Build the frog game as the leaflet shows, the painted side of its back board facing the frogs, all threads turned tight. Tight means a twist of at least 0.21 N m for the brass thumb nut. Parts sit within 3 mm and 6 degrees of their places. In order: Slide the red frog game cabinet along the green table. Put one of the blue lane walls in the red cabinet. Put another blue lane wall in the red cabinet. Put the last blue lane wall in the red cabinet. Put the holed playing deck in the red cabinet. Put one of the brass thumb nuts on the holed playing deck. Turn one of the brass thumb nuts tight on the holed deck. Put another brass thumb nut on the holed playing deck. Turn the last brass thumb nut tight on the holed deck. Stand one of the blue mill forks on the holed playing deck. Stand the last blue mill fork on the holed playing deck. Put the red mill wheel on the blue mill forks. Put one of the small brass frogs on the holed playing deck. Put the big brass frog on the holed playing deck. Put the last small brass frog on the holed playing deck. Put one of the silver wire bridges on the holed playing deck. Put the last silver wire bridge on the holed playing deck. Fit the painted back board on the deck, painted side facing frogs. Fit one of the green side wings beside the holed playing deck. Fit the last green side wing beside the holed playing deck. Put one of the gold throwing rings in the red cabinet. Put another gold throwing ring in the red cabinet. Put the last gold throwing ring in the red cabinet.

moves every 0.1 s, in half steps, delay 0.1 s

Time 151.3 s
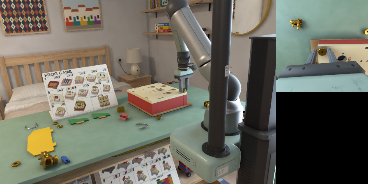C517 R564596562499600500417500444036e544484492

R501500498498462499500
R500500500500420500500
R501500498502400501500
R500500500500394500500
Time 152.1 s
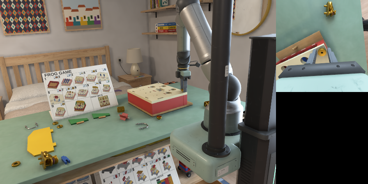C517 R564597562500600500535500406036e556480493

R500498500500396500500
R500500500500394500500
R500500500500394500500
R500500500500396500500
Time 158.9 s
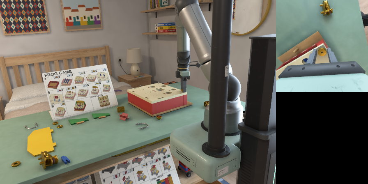C517 R564597562500600500525500403036e555480493

R500500500500396500500
R500500500500394500500
R500500500500394500500
R500500500500394500500
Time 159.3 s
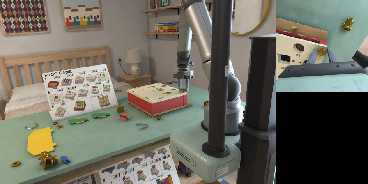C517 R564597562500600500588500452036e562479493

R500500500500394500500
R502500501500396500500
R500500500500396500500
R500500500500394500500
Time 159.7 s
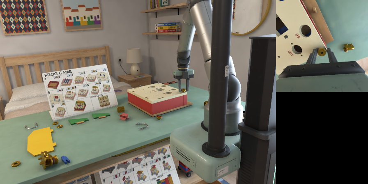C517 R564597562500600500595500530036e568478494

R500500500500394500500
R500500500500394500500
R500500500500394500500
R500498500500396500500
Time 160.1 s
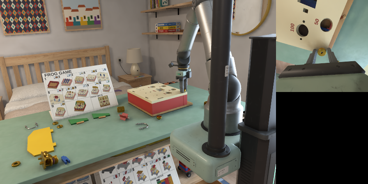C517 R564597562500600500543500590036e574478495

R500500500500396500500
R500500500500394500500
R500500500500394500500
R500500500500394500500
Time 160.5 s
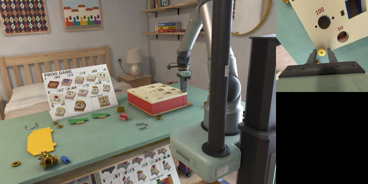C517 R564597562500600500464500593036e580478496

R500500500500394500500
R500500500500396500500
R501500498500412500500
R500500500500454500500
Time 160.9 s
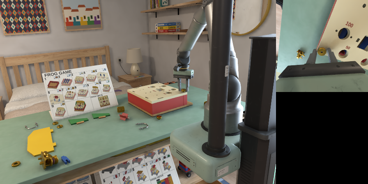C517 R564597562500600500409500542036e586479497

R500500500500488500500
hold
R500500500500500500478
hold
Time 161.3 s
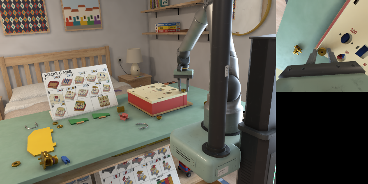C517 R564597562500600500407500537027e586479497

hold
hold
R500500500500518500500
R500500500500560500500
R500500500500592500500
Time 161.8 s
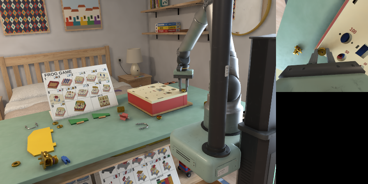C517 R564597562500600500412500547027e585479496

R500500500500604500500e466496495
R500500500500606500500
R500502500500606500500
R500502500500606500500
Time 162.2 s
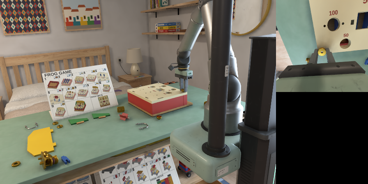C517 R564597562500600500472500596027e578478495

R500502500500606500500
R499502502500604500500
R499502502500606500500
R499502502500606500500
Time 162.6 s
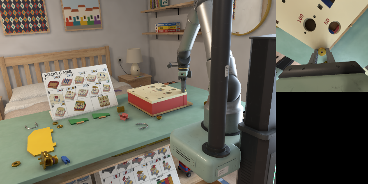C517 R564597561500600500551500586027e572478495

R499502502500606500500
R500502503500606500500
R500502503500604500500
R500502503500604500500
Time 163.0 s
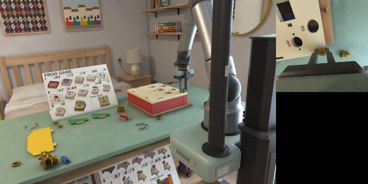C517 R564597561500600500598500522027e567478494

R500502503500606500500
R500502503500606500500
R500502503500606500500
R502502501500606500500
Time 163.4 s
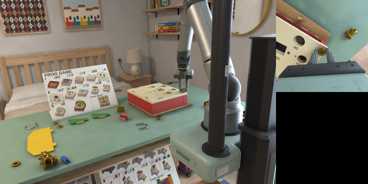C517 R564597561500600500583500444027e560479493

R502502501500606500500
R502502501500606500500
R502502501498606499500
R502502501498604499500
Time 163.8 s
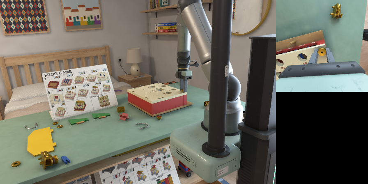C517 R564597562499600500516500401027e554481493

R502502501501606498500
R502502501501606498500e455516497
R502502501500604500500
R502502501500588500500
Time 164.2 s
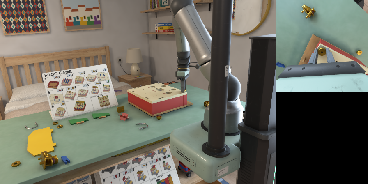C517 R564597562500600500439500421027e545484492

R502502501498548499500
hold
hold
R502502501500498500510
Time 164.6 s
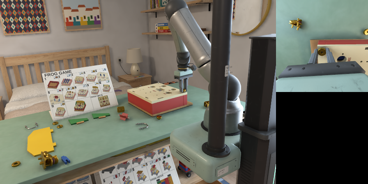C517 R564597562500600500417500444027e542485492

R502502501500498500509
R500502500500496500500
R498500499500464500500
R501500498500420500500
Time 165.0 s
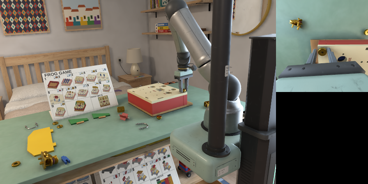C517 R564597562500600500420500440036e544484492

R501500498500398500500
R500500500500394500500
R498500499500394500500
R500500500500394500500
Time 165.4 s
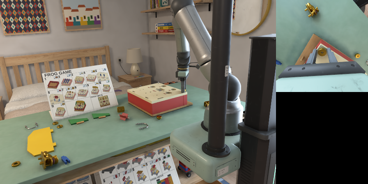C517 R564597562500600500484500401036e552481493

R500500500500394500500
R500498500500396500500
R500498500500396500500
R500500500499394502500
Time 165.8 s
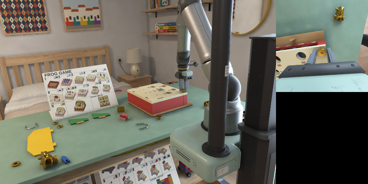C517 R564597562500600500561500421036e559479493

R500500500499394502500
R500500500500396500500
R500500500500396500500
R500500500500394500500
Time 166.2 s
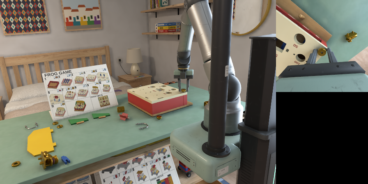C517 R564597562500600500600500490036e566478494

R500500500500394500500
R500500500500394500500
R499500502500394500500
R500500500500396500500
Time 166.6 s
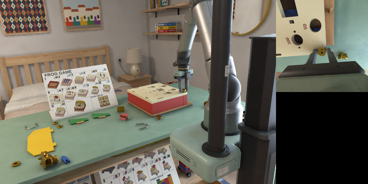C517 R564597562500600500575500566036e572478495

R500500500500396500500
R500500500500394500500
R500500500500394500500
R500500500500394500500
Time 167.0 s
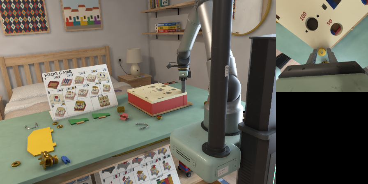C517 R564597562500600500503500600036e578478496

R500500500500394500500
R500500500500396500500
R500500500500396500500
R500502500500398500500
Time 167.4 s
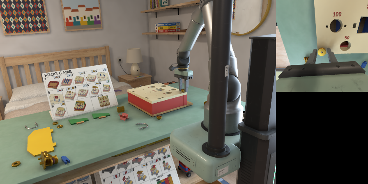C517 R564597562500600500430500571036e584479496

R500502500500430500500
hold
R500498500500496500500
R500500500499500502479
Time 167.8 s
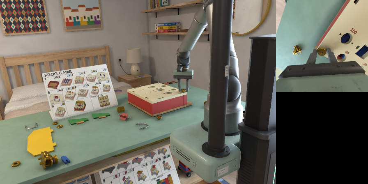C517 R564597562500600500407500537036e586479497

R500500500
hold
hold
R500500500500504500500
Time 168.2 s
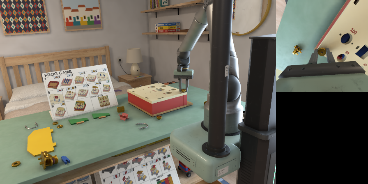C517 R564597562500600500407500537027e586479497

R500500500500536500500
R500500500500576500500
R500500500501598498500
R500500500501602498500
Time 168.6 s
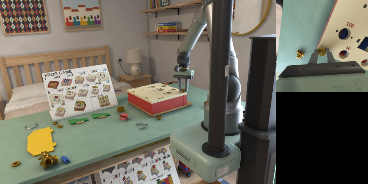C517 R564597562500600500428500569027e582479496

R500500500500600500500
R500500500500602500500
R500500500500602500500
R500500500500602500500
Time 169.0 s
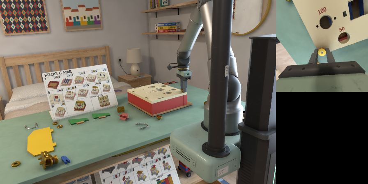C517 R564597562500600500498500600027e577478495

R499500502500602500500
R499500502500602500500
R499500502500602500500
R499500502500602500500
